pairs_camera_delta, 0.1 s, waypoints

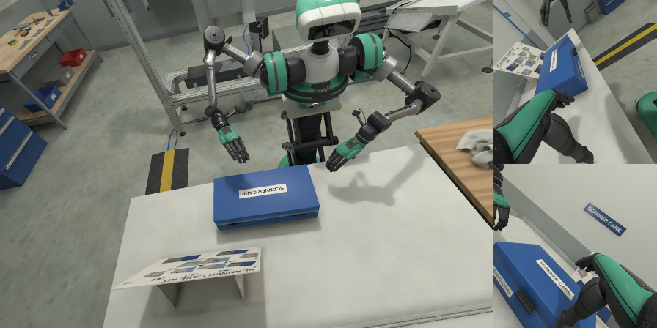R -19 -35 945, 37 87 34, 33 22 -92, 96, tips 15 -12 123, 21 106 124, 4 106 126, -13 107 121, -28 104 102. L 407 -12 975, 14 61 78, 95 -32 7, 96, tips 15 12 123, 21 -106 124, 4 -106 125, -13 -106 122, -28 -103 103. Base. Camera 1781, -14 -61 -78

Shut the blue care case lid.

done
